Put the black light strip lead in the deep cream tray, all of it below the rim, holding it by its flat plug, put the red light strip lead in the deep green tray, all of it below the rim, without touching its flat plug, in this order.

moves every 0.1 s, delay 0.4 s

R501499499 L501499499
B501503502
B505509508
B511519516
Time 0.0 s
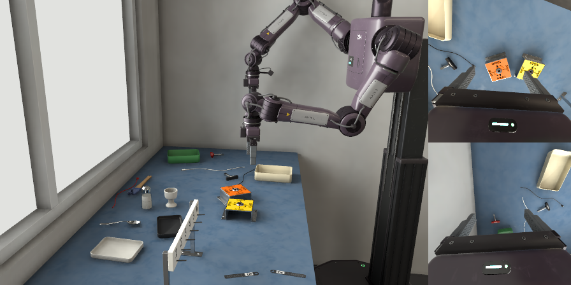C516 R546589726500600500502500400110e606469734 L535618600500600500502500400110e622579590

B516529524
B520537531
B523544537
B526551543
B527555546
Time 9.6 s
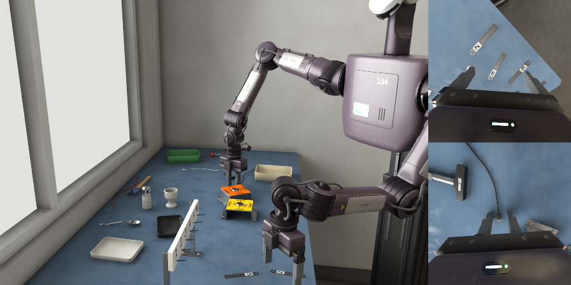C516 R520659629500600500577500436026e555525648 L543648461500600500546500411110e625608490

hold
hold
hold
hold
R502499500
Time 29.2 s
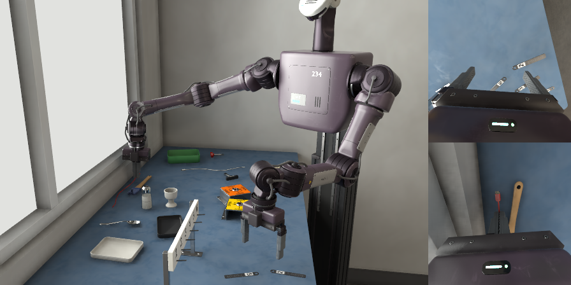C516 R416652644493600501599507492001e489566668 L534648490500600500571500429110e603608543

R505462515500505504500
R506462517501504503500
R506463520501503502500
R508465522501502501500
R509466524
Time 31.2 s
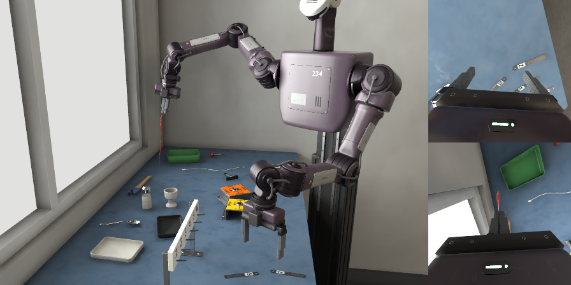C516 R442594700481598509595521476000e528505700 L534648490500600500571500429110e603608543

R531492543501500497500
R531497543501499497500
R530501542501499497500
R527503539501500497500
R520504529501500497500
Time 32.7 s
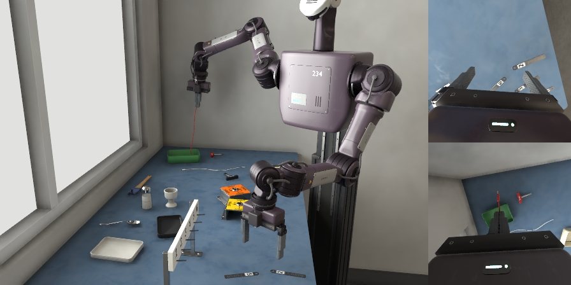C516 R479596742492599512597511479000e549501702 L534648490500600500571500429110e603608543

R495511505
R499504502
R502499500500500500500
hold
hold
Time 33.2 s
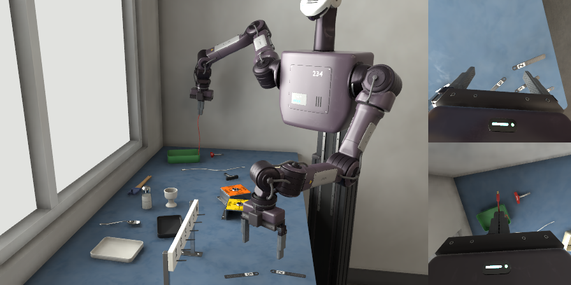C516 R481605740492599512597511479000e549503704 L534648490500600500571500429110e603608543

hold
hold
R500500500
R500500500
hold
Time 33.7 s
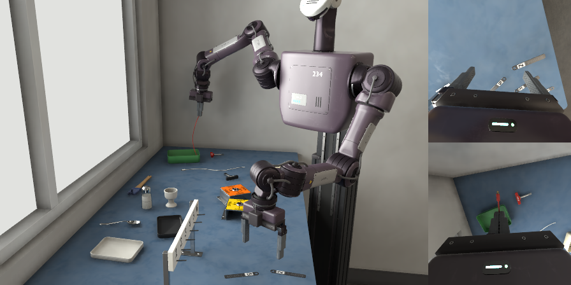C516 R481607741492599511597510479000e548504704 L534648490500600500571500429110e603608543

hold
hold
hold
hold
hold
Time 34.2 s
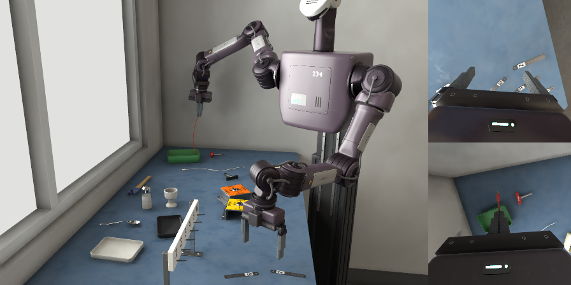C516 R480607741492599511597510479000e548504704 L534648490500600500571500429110e603608543

R495505491497505502500
R487512480494512503500
R480518470492517503500
R476523466491521503500
R478531472494524500500
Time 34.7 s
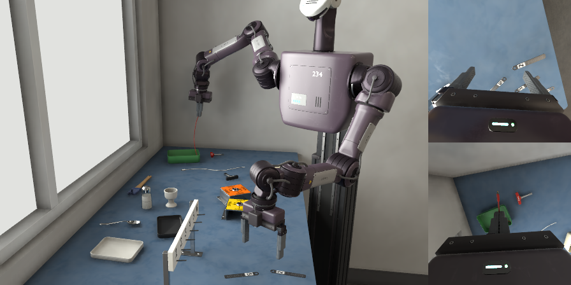C516 R480607741492599511597510479000e548504704 L534648490500600500571500429110e603608543

R484536483499525495500
R490535492502525492500
R495531498502525491500
R501524503502525492500
R505519505501525492500
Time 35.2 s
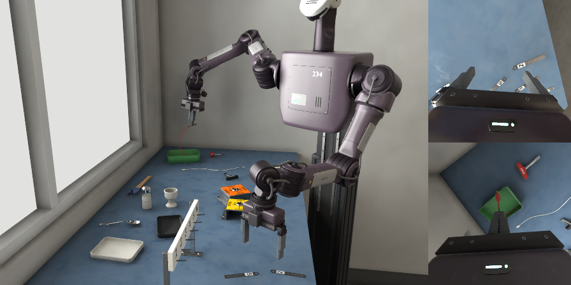C516 R470617727489599502586510451000e541515708 L534648490500600500571500429110e603608543

R507516506501525493500
R505516504502525493500
R499517501502525495500
R491519498501525499500
R485521495500525505500
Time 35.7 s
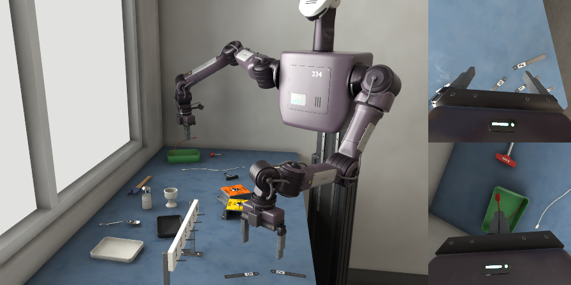C516 R467635725509599505550500413000e523527706 L534648490500600500571500429110e603608543

R483522493500524509500
R495521498501518509500
R507520502501512509500
R511515504501507507500
R509510503501504505500
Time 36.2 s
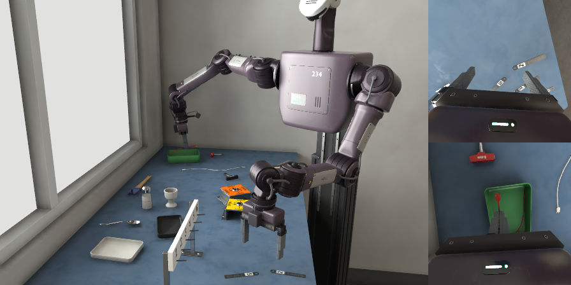C516 R463646725514599500504499400000e513536702 L534648490500600500571500429110e603608543

R505505501501502503500
Re504504503
hold
hold
hold
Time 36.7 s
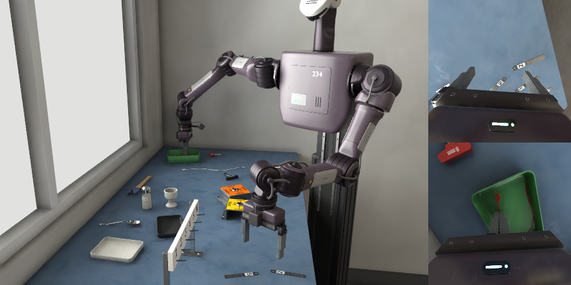C516 R464656726501600500482500402000e519537705 L534647490500600500571500429110e603608543

hold
R501499500500500500520
hold
hold
hold
hold
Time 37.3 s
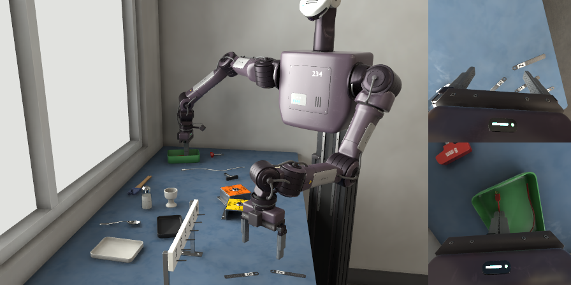C516 R464656726500600500481500402000e520538706 L534648490500600500571500429110e603608543

hold
hold
hold
hold
R501486499
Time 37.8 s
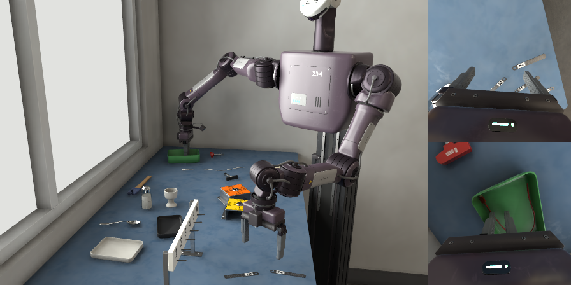C516 R464656726500600500481500402020e520538706 L534648490500600500571500429110e603608543

R501472499
R503458499
R504450498
R506451496
R508458493
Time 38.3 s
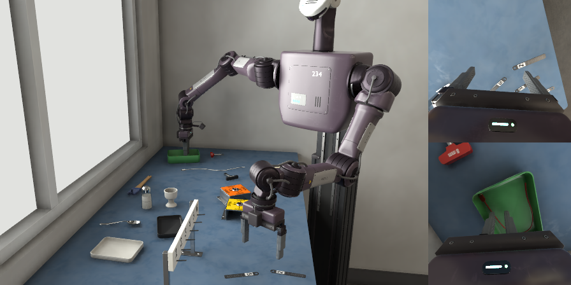C516 R464652726500600500481500402020e521537706 L534648490500600500571500429110e603608543

R509468492
R507477494
R504488497
R502496499
hold
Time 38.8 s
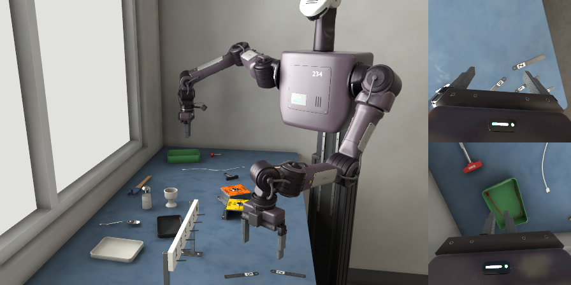C516 R467629723499600501481501402020e532527709 L534648490500600500571500429110e603608543

hold
hold
hold
R502499500
hold
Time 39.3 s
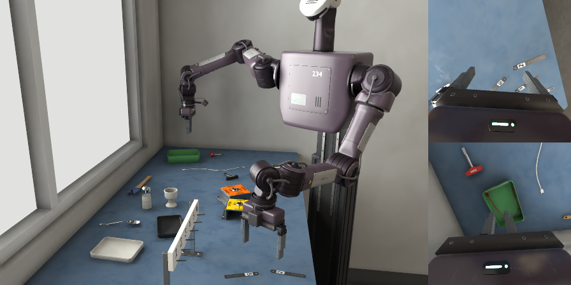C516 R468624722500600500481500402020e535524709 L534648490500600500571500429110e603608543

hold
hold
hold
hold
hold
